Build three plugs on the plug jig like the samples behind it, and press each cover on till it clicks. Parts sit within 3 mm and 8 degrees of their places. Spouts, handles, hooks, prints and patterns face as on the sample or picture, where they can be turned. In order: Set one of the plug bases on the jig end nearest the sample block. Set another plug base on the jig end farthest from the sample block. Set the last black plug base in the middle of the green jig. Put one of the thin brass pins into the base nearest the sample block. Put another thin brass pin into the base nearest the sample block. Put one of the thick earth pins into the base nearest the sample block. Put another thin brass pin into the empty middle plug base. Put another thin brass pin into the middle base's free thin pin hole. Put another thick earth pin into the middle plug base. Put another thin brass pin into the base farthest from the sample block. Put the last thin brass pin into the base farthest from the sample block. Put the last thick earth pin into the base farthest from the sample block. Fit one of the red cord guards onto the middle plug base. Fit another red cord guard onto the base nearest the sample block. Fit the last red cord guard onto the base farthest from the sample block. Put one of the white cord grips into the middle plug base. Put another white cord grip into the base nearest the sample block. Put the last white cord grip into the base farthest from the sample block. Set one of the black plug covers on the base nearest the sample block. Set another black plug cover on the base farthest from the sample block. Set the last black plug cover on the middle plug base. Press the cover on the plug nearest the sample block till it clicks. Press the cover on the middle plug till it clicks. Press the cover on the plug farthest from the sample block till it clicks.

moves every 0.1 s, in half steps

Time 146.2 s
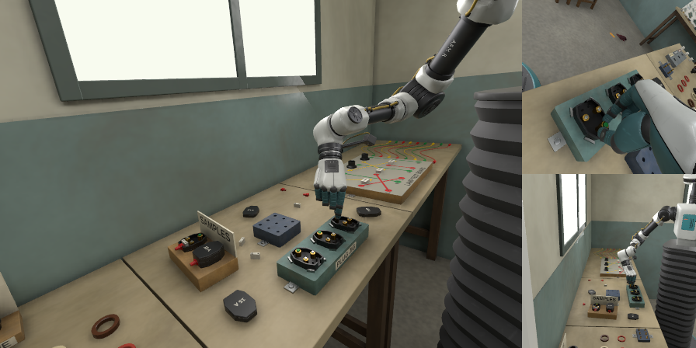C518 R545577398500600500475500403001t515535624i516558625m507545563r489542556l478541551e622512446

hold
hold
hold
Rt500506498i501494498
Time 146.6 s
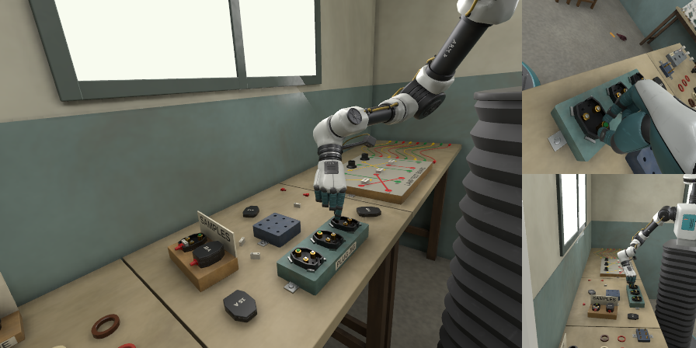C518 R544577398500600500475500403001t515535624i516558625m507545563r489542556l478541551e622513446

R501500499t500501500i500499500
R500498500t500498500i500502500
R499494499t500496500i499504500
R499476499t500496500i499504500
